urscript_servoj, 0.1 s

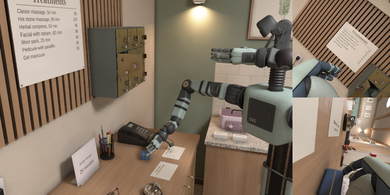R joints 102 72 20 100 -37 5 -145, 515 -384 28, 73 -24 -65, 49 84 24, 37, tips 12 5 105, 13 72 105, 5 38 53, -8 36 47. L joints 137 59 94 114 27 -11 42, 412 48 624, -8 -100 3, -100 9 4, 81, tips 13 10 103, 18 -89 104, 3 -89 105, -11 -90 102. Torso joints 800. Camera 1079 766 726, -42 -86 -28, -90 44 0
servoj([1.7728, 1.2627, 0.3525, 1.7503, -0.6512, 0.0834, -2.5350]) # right
rq_move(137) # right
set_thumb([0.012, 0.005, 0.105]) # right
set_index([0.013, 0.072, 0.105]) # right
set_middle([0.005, 0.038, 0.053]) # right
set_ring([-0.008, 0.036, 0.047]) # right
servoj([2.3863, 1.0312, 1.6483, 1.9970, 0.4686, -0.1956, 0.7326]) # left
rq_move(0) # left
set_thumb([0.013, 0.010, 0.103]) # left
set_index([0.018, -0.089, 0.104]) # left
set_middle([0.003, -0.089, 0.105]) # left
set_ring([-0.011, -0.090, 0.102]) # left
set_torso([0.800])

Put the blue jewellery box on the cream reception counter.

rq_move(105) # right
set_thumb([0.013, -0.001, 0.105]) # right
set_index([0.013, 0.079, 0.105]) # right
set_middle([0.005, 0.038, 0.058]) # right
set_ring([-0.008, 0.034, 0.053]) # right
